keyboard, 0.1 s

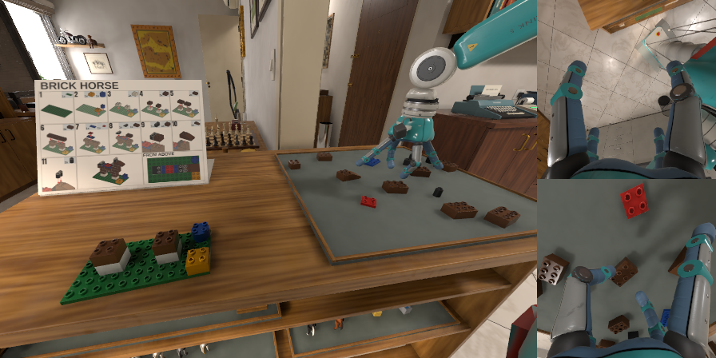R 319 197 433, -1 100 1, 6 -1 100, 43, tips 0 -28 123, 95 0 110, 0 28 123, -94 0 110. L -399 -209 -93, 1 100 0, 82 0 58, 126, tips 0 73 123, 73 0 123, 0 -73 123, -73 0 123. Base. Head -35 28. Camera 1098, 0 46 89, 100 0 0

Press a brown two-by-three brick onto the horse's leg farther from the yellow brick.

-
